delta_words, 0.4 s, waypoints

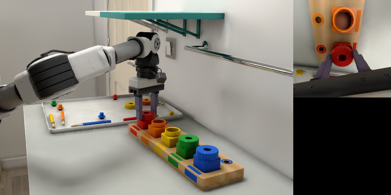R 2 325 1019, 0 100 0, -73 0 -68, 52. Base. Camera 402, 0 26 97, 100 -1 0

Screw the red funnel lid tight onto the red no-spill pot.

R down 1 cw 43 close 1 B500500500
